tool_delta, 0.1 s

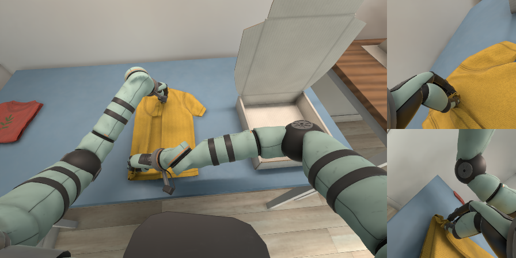R -192 543 202, -37 93 7, -91 -38 18, 0, tips 16 40 102, 19 52 106, 3 44 104. L -132 532 501, 0 100 0, -30 0 -96, 1, tips 14 -35 103, 17 -48 104, 3 -49 105. Base. Head 5 50. Camera 572, -1 83 55, 100 1 0

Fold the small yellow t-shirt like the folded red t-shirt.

R500498502506500499500t502531479i497471485m501490495 L502499505501500501499t500496499i500504499m500501500 B500500500 E501500
